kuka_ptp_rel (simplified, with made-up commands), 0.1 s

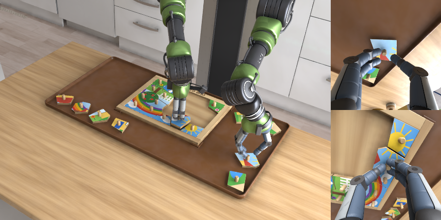R joints -38 20 50 9 -107 13, 391 47 52, 2 2 -100, 91 42 3, 0, tips 0 -8 145, 12 9 147, -12 9 147. L joints 7 3 72 -36 -93 -63, 425 327 53, 0 0 -100, -51 86 0, 20, tips 0 19 145, 12 -18 147, -12 -18 146. Torso joints 779. Base. Camera 1420 594 963, -68 -40 -61, -53 85 4

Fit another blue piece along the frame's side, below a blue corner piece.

R: PTP_REL {A1 0.02, A2 0.03, A3 -0.18, A4 -0.02, A5 0.14, A6 -0.05}
R: GRIP(0.0)
L: PTP_REL {A1 -0.04, A2 0.42, A3 -1.71, A4 0.06, A5 1.02, A6 0.79}
L: GRIP(14.3)
L: SET_thumb({thumb_x 0.0, thumb_y -4.1, thumb_z 0.0})
L: SET_index({index_x 0.0, index_y 5.1, index_z 0.1})
L: SET_middle({middle_x 0.0, middle_y 4.1, middle_z 0.0})
